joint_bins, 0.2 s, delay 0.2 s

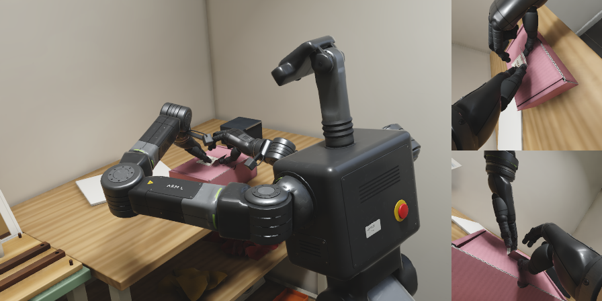R joints 43 20 -39 128 -13 -66 41, 560 -59 110, 78 16 -61, 60 12 79, 36, tips 14 21 125, 24 72 125, 6 72 125, -10 40 66, -21 39 59. L joints 102 30 -77 92 80 -72 -13, 577 59 83, 26 23 -94, -35 93 14, 29, tips 55 -104 74, 25 -142 99, 4 -153 103, -18 -145 98, -40 -123 85. Torso joints 179. Base. Camera -603 853 701, 72 -59 -37, -65 -75 -8

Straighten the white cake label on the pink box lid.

128 128 128 128 128 128 128 95 128 128 128 128 128 128 128 128 128 128 128 128 128 128 128 129 125 125 127 127 123 129 82 128 128 128 129 126 126 128 127 127 128 128 128 128 128 128 128 128 128 128
